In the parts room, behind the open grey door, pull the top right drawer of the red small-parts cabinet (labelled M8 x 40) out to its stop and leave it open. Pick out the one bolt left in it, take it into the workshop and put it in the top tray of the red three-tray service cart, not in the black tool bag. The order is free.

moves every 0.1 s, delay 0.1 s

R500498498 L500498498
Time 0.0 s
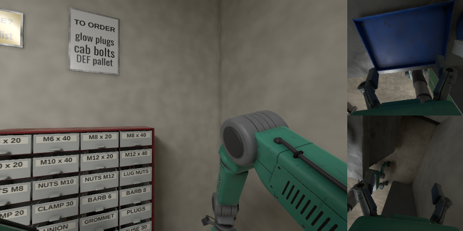C498 R542622379500600500590500544116e539502323 L428622328500600500590500544116e411512266 E474499

R500495498 L500496498
R500489499e499495502 L500489498e499495502
R499480499e499486503 L499481499e499487502
R499474499e499481502 L499474499e500481502
R500473498e499480501 L500474498e500481501
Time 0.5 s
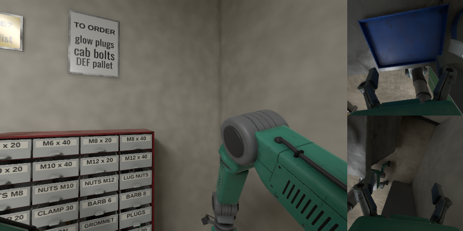C498 R542622379500600500590500544116e539503323 L428621329500600500590500544116e411513265 E474499

R500474498e499481501 L500474498e500481501
R500478498e499484503 L499479498e499484502
R500486498e499490505 L499487498e499491504
hold
R499499499
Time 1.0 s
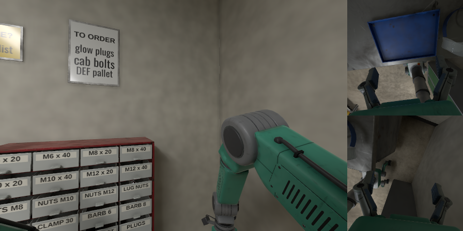C498 R542622379500600500590500544116e539503323 L428622328500600500590500544116e411512266 E474499

hold
hold
hold
B502502499
B509509497
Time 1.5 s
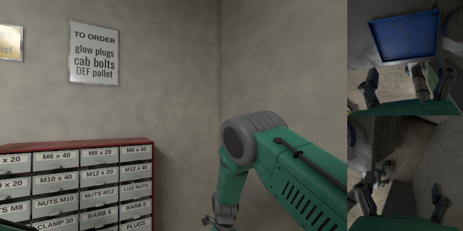C498 R542622379500600500590500544116e539502323 L428622328500600500590500544116e411512266 E474499

B519520494
B530530491
B537538489
B541542488
L496499497 B541541487
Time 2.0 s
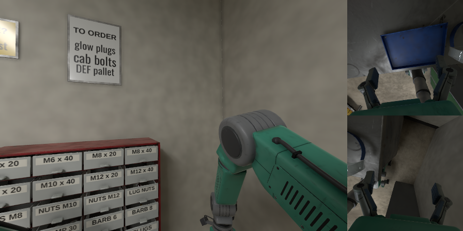C498 R540622378499600500590501544116e538502320 L426622327500600500590500544116e409512263 E473499

B537537488
B531530491
B522521493
B512510496
hold
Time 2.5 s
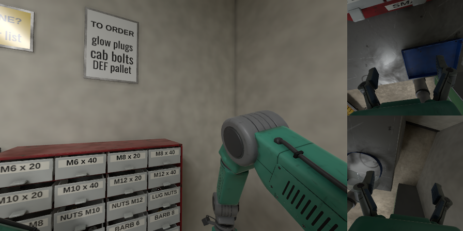C498 R544622379501600500590499544116e543502324 L430623329501600500590499544116e414512266 E474499

hold
hold
hold
hold
hold
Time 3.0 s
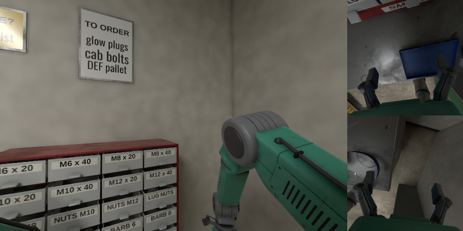C498 R542622379499600500590501544116e539502323 L428622328500600500590501544116e410512265 E473499

hold
hold
hold
R500497499500500500497 B500500500
R496491498501500501500
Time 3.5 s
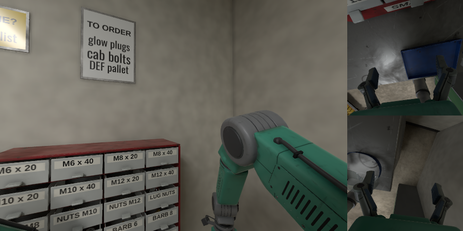C498 R542622379500600500590500544116e539502323 L428622328500600500590500544116e411512266 E474499

R491481497502500501491
R485470496504500501500
R480462495505500502493
R477456494505500502500
R477454494505500502492
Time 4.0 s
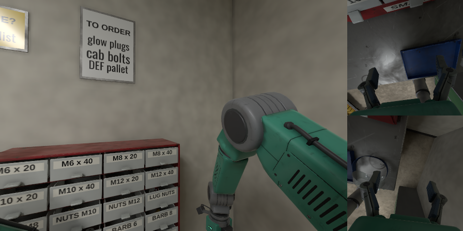C498 R535609377497600506590500544100e537494316 L428622328500600500590500544116e411512265 E474499

R476453495505500503500
R476454494505500503493
R477454495505500503500
R477454495505500503493e491485474
R476453494505500503500
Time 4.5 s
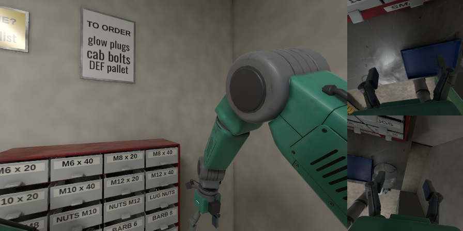C498 R524587376493599515590500543085e534480300 L428622328500600500590500544116e411512266 E474499

R476454494505500502493
R476454495505500502500
R476454495505500503492
R476453495505500503500
R477454495505500503493
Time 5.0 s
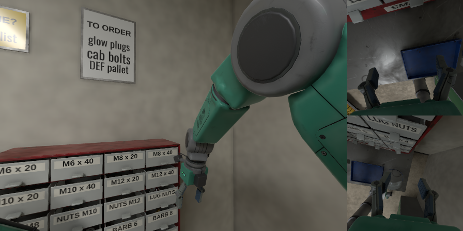C498 R510560374488596525590500543064e531473284 L429622329500600500590500544116e411512266 E474499

R476454495505500503500
R476456496505500503497
R479463503504500502500
R482473512
R487485516501499501500
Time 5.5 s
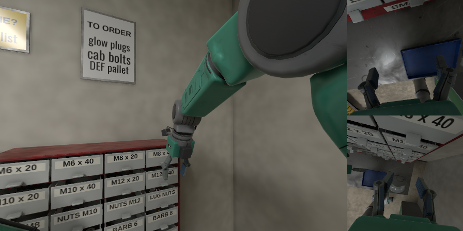C498 R498538374484593533590500543054e528470275 L429622329500600500590500544116e411512267 E474499

R491493515
R496496509
R499497502
hold
hold
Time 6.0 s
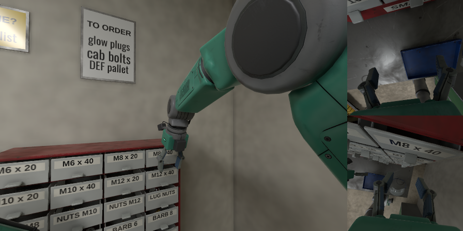C498 R495535380483593533590500544054e527472280 L429622329500600500590500544116e411512266 E474499

hold
hold
hold
hold
R500497497
R500497496
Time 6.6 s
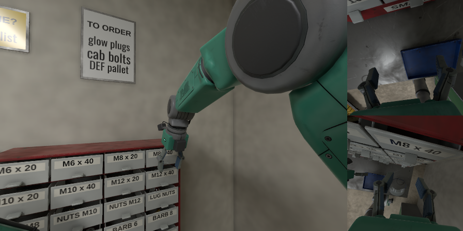C498 R495535380483593533590500544054e527472280 L429622329500600500590500544116e411512266 E474499

hold
R500498498
hold
hold
R498499503
R495500510
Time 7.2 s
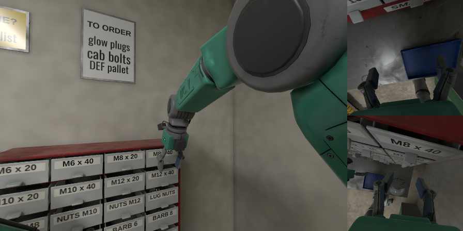C498 R495535380483593533590500544054e527472279 L429622329500600500590500544116e411512266 E474499

R492502515500501499500
R491503518 L499499499
R492502516
R495501513
R497499506
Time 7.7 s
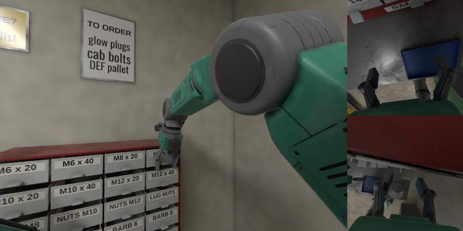C498 R491537388484593533590500543054e525477288 L428622329500600500590500544116e411512266 E474499

hold
R500498498
R500498498501500500460
R500499498501500500460
R499499498500500500460
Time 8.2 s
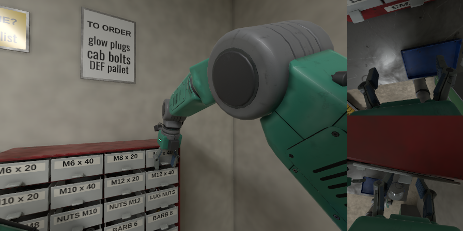C498 R491537390484593534590499543054e525478290 L428622329500600500590500544116e411512266 E474499

R499498498
R500498498500500500460
R501498498501500500468
R500498498
R500498498500500500500
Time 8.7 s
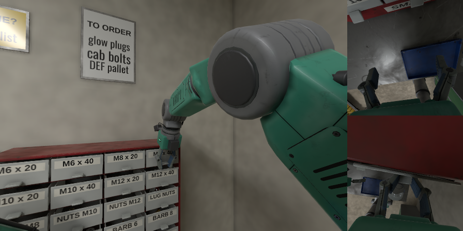C498 R490537390484593534590499543027e525478289 L428622329500600500590500544116e411512266 E474499

hold
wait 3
R503498492
R506498486
R510498478
R513498472
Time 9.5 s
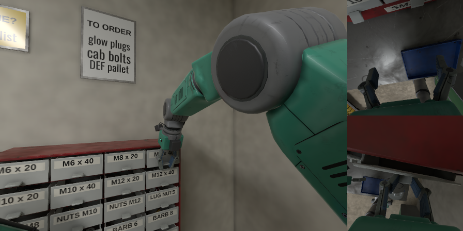C498 R492537388484593534590500543027e526477287 L429622328500600500590500544116e411512265 E474499

R516498466
R517498464
R517498464e516486477
R516498466e516488480
R513498471
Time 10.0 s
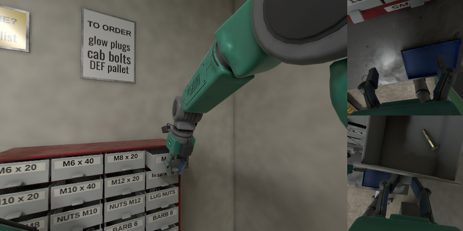C498 R500537370484592535590499543027e531468272 L429622328500600500590500544116e411512266 E474499

R510498477
R508498482
R507498484
R506498485e493501491
R505498487e485504490
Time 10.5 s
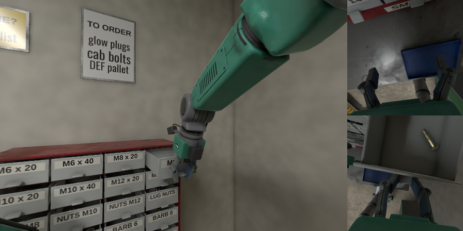C498 R505537360484593534590499543027e536464262 L428622329500600500590500544116e411512266 E474499

R503498492e487504496
R502498493
hold
hold
R502498493500500500528
hold
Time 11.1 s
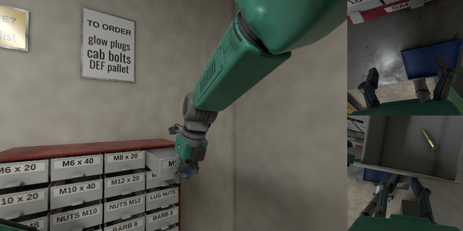C498 R506537359484593534590500543027e532465257 L429622328500600500590500544116e411512265 E474499

hold
hold
hold
hold
hold
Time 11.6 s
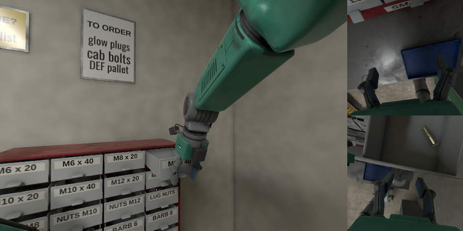C498 R506537358484592534590500543055e532465258 L428622329500600500590500544116e411512266 E474499

hold
R500494500498500499500
R501485497496500498500e505499510
R501475495492500497500e508499514
R501466495489500495500e504501518
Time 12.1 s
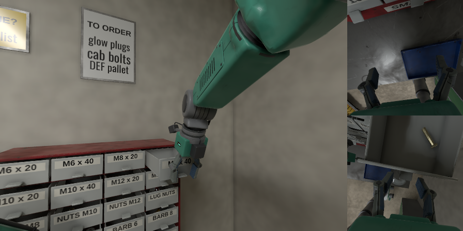C498 R506534358485594531590500543055e533465259 L428622329500600500590500544116e411512266 E474499

R501461497488500494500e499504523
R499462501488500494500
R493471510490500495500
R487484524493500497500
R483496534
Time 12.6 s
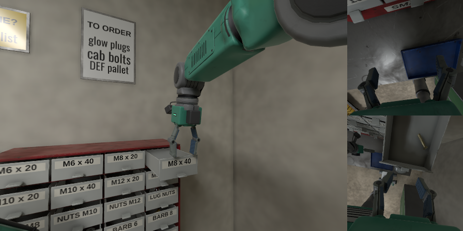C498 R505516359494599512590500543055e534467271 L428622329500600500590500544116e411512266 E474499

R482502536
R484503529
R489502520
R494500510
R497499503
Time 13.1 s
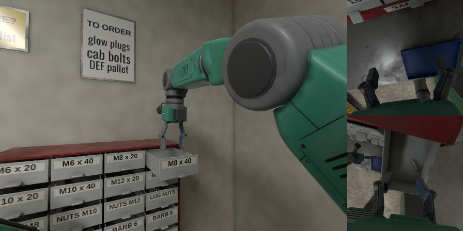C498 R497516375496600508590500543055e530477291 L428622328500600500590500544116e411512266 E474499

hold
hold
hold
hold
R499499499500496499500
R500499499500493499496
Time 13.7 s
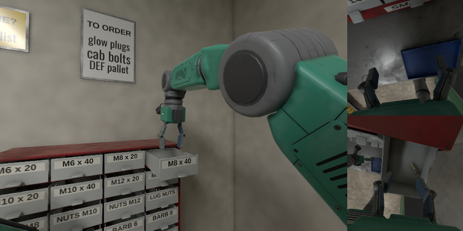C498 R497517377495599509590500543055e530478293 L428622329500600500590500544116e411512266 E474499

R501499501499489499500
R501499501499486499492
R501500502499484499500
R502501502499483499490
R502501502499482498500
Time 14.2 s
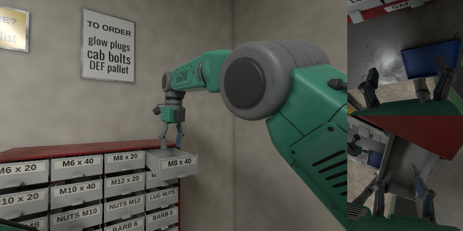C498 R497517379496600506579499562047e531480297 L428622329500600500590500544116e411512266 E474499

R502500502499482498497
R501500502499482499500
R501500502499483499496
R501500502500483498500
R501500502500482498497
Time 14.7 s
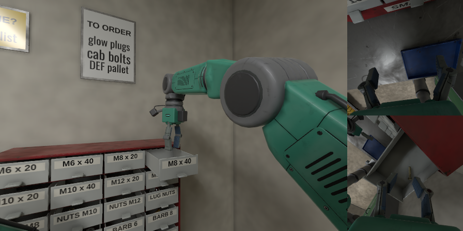C498 R498518381497600503557499582039e533483303 L428622329500600500590500544116e411512266 E474499

R502500501499482498500
R501500501499483499497
R501501502499484499500
R501503501499485499500
R501511499499489499500
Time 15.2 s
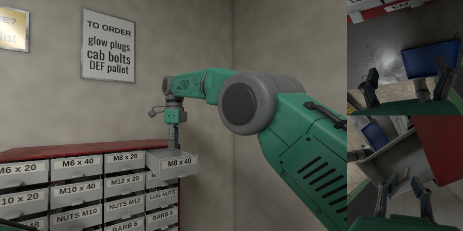C498 R499518384499600501524499597032e534487308 L428622328500600500590500544116e411512266 E474499

R501517498500494499500
R500518497
R500516497
R500509497
R499503498
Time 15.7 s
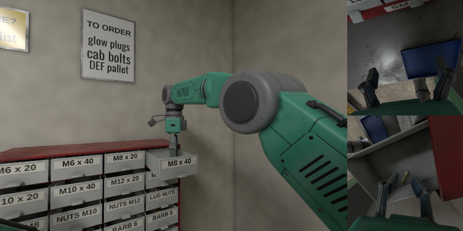C498 R499527384500600500513500599032e534486307 L428622328500600500590500544116e411512266 E474499

hold
hold
R500498497
hold
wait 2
R500505497500501500500
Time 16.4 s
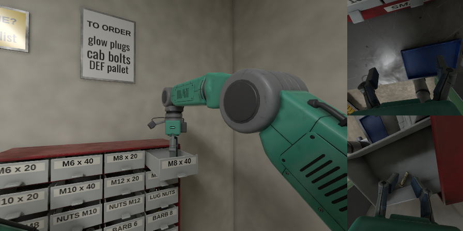C498 R499528384500600500513500599032e534486306 L428622328500600500590500544116e411512266 E474499

R501511497500502500500
R501512497
R500509497e495505502
R499505497e494506503
hold
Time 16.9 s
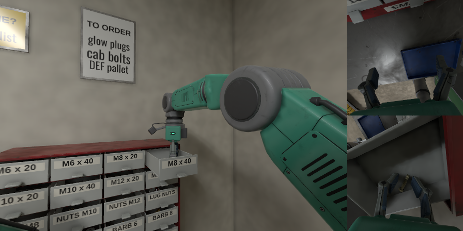C498 R499534384500600500515500599032e534485305 L428622328500600500590500544116e411512266 E474499

hold
R500498498500500500468
hold
hold
hold
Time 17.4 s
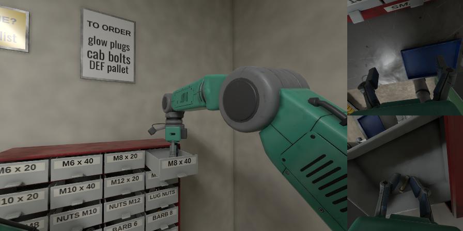C498 R499534384500600500515500599014e533485305 L428622328500600500590500544116e411512266 E474499

hold
hold
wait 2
R500489498 L502491495
R500478498 L503484492
R500466497 L504479490
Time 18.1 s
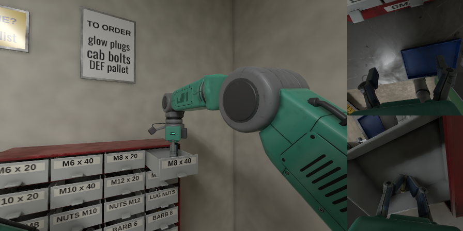C498 R499532384500600500515500599007e534485305 L429621328500600500590500544116e411511265 E474499

R501460494500501500500 L504478489
R504463487500503500500 L504478489
R509473477500507500500 L504479490
R514484465500511500500 L504479490
R519493456500514500500 L504479488
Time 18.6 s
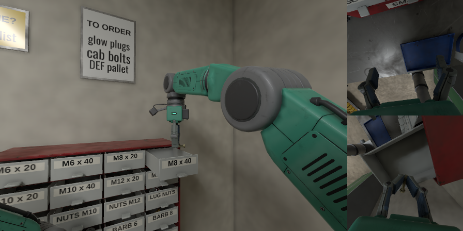C498 R501515380500600500520500598007e535483303 L431610323500600500590500544116e412501259 E474499

R521499452500515500500 L504479488
R521503453500516500500e506475453 L504479489
R518511459500516499500 L503479491
R515520464500517499500 L503479491
R512530469499517500500 L504479491e496491491
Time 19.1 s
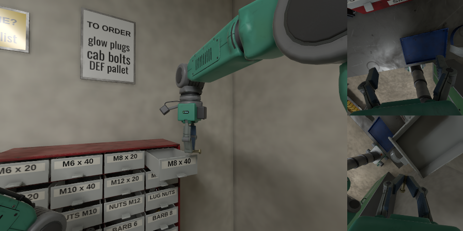C498 R511517358499600501547500588007e540466277 L433600319500600500590500544116e412493254 E474499

R511536474499517500500 L504480490
R510540478500517499500 L504479491
R508542480500516499500 L504480490
R506543484500514500500 L504480491
R504545489500513500500e497502507 L503482492
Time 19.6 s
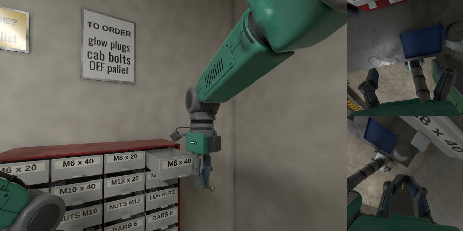C498 R517535346500600500570500571007e537464263 L435590315500600500590500544116e412486248 E474499

R503548493500513500500 L502489495
R503548495500512500500 L501496498
R502545495500510500500e495506519
R501539495501509500500e500505521
R501530495501507500500e497506517
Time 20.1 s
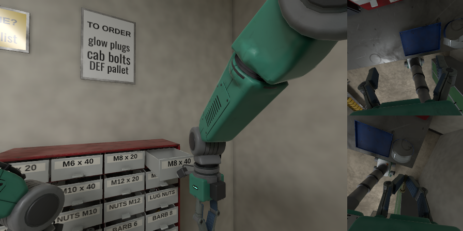C498 R519564341500600500586500551007e534466269 L437585312500600500590500544116e412484245 E473499

R502520496500505500500e494506513
R501510497500503500500
hold
hold
hold
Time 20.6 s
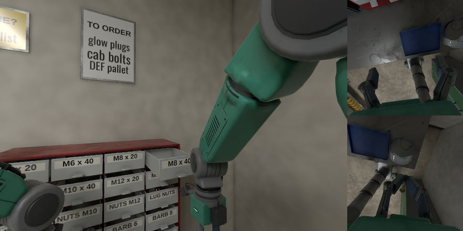C498 R519574340500600500590500543007e533468273 L437585312500600500590500544116e412484245 E474499

hold
hold
L500497497
hold
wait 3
E504507
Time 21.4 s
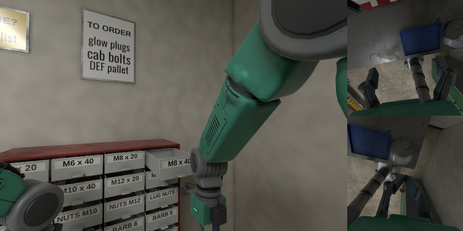C498 R519574340500600500590500544007e533468273 L437584312500600500590500544116e412483245 E474499

E516530
E533562
E547590
E554602
E549593
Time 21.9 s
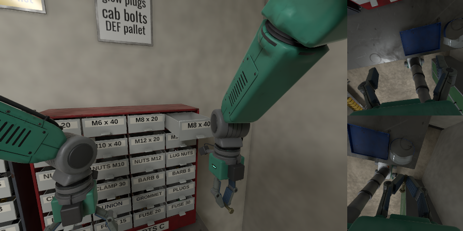C513 R535567337500600500595500531007e540461269 L449577320500600500595500531116e416476257 E482514

E534564
hold
hold
hold
hold
